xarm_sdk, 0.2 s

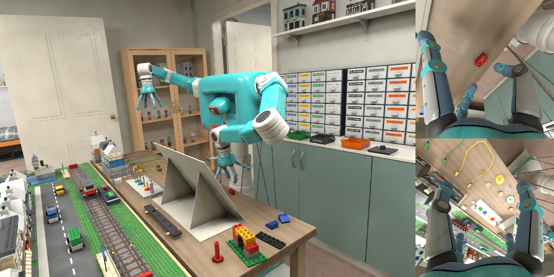R 332 -396 1153, 0 1 -100, 0 100 1, 126, tips 0 -73 123, 72 0 123, 0 72 123, -72 0 123. L 223 190 835, -18 4 -98, -21 -98 0, 46, tips 0 30 123, 93 0 111, 0 -29 123, -96 0 108. Base. Camera 906 1040 1269, -54 -81 -22, -82 57 -8
right.set_servo_cartesian([332.4, -396.2, 1153.0, 179.5, 0.0, -179.8])
right.set_gripper_position(850)
right.move_thumb(0.0, -72.6, 123.2)
right.move_index(72.4, 0.0, 123.3)
right.move_middle(0.0, 72.4, 123.3)
right.move_ring(-72.4, 0.0, 123.3)
left.set_servo_cartesian([223.2, 190.0, 835.2, -179.8, 10.4, -12.1])
left.set_gripper_position(307)
left.move_thumb(0.0, 29.5, 123.3)
left.move_index(93.0, 0.0, 111.4)
left.move_middle(0.0, -29.5, 123.1)
left.move_ring(-96.3, 0.0, 108.5)
base.move(0.0, 0.0, 0.0)

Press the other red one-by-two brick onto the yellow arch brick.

right.set_servo_cartesian([332.5, -396.2, 1152.9, 179.5, 0.0, -179.8])
right.move_thumb(0.0, -72.5, 123.2)
right.move_index(72.3, 0.0, 123.3)
right.move_ring(-72.3, 0.0, 123.3)
left.set_servo_cartesian([223.3, 190.0, 813.7, -179.8, 10.4, -12.1])
left.set_gripper_position(310)
left.move_thumb(0.0, 29.9, 123.1)
left.move_index(97.1, 0.0, 107.5)
left.move_middle(0.0, -29.2, 123.0)
left.move_ring(-96.3, 0.0, 108.6)
